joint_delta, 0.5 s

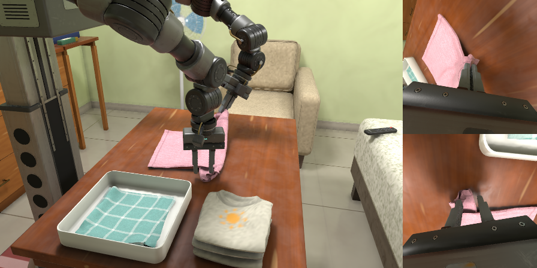R joints 77 12 -124 75 -52 -3 49, 520 -158 32, -1 0 -100, -96 -28 1, 32. L joints 76 10 -120 46 -63 42 78, 527 159 88, -42 -32 -85, 67 52 -53, 3. Torso joints 835. Camera 677 -901 510, -19 88 -44, 98 21 0

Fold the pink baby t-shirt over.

R486493495481510495489500 L500500499499500501500498
